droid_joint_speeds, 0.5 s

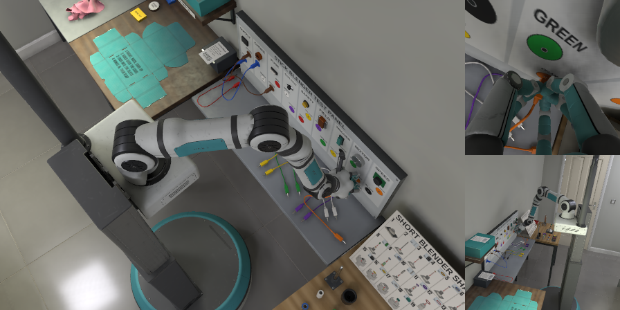R joints 41 74 89 -44 -30 124, 612 -366 145, 68 -13 -72, -39 -90 -21, 5, tips 0 -10 140, 6 -2 138, 5 7 139, -4 13 142, -11 -9 143. Torso joints 956. Base. Camera -69 -649 1692, 25 38 -89, 75 -66 -7

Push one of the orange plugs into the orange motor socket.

[-0.02, 0.02, -0.06, -0.02, 0.03, 0.05, 0.84, 0.000, 0.011, -0.013, -0.013, 0.004, -0.020, -0.007, -0.011, -0.021, 0.008, -0.011, -0.023, 0.011, 0.005, -0.022, 0.000, -0.001, 0.000, -0.001]
